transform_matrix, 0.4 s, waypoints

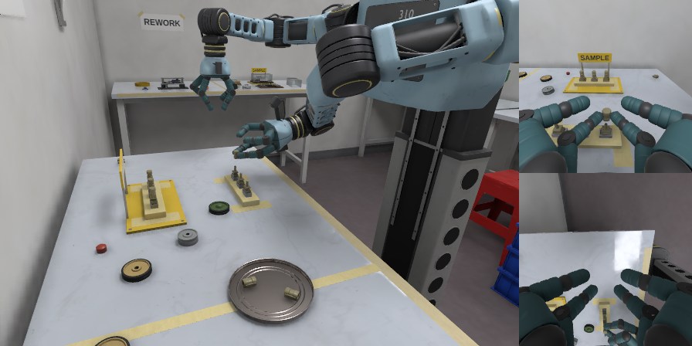R 412 -349 155, 0 0 -100, -100 3 0, 34, tips 19 -25 110, 19 25 110, -19 20 131, -19 -19 131. L 415 -122 99, 97 0 -24, 0 -100 -1, 34, tips 19 25 110, 19 -25 109, -19 -11 131, -19 15 132. Base. Camera 647 564 343, -36 -85 -40, -93 37 4
right matrix: -0.028 -1.000 0.002 0.412 -1.000 0.028 0.001 -0.349 -0.002 -0.002 -1.000 0.155; gripper: 0.034; thumb: 0.019 -0.025 0.110; index: 0.019 0.025 0.110; middle: -0.019 0.020 0.131; ring: -0.019 -0.019 0.131
left matrix: 0.243 0.001 0.970 0.415 -0.005 -1.000 0.002 -0.122 0.970 -0.006 -0.243 0.099; gripper: 0.034; thumb: 0.019 0.025 0.110; index: 0.019 -0.025 0.109; middle: -0.019 -0.011 0.131; ring: -0.019 0.015 0.132
base: 0.000 0.000 0.000

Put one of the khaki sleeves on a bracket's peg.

right matrix: -0.020 -1.000 0.003 0.412 -1.000 0.020 0.002 -0.349 -0.002 -0.003 -1.000 0.155; middle: -0.019 0.021 0.131; ring: -0.019 -0.020 0.131
left matrix: 0.246 -0.003 0.969 0.418 -0.001 -1.000 -0.003 -0.123 0.969 -0.001 -0.246 0.095; middle: -0.019 -0.007 0.130; ring: -0.019 0.011 0.131
base: 0.000 -0.001 0.000
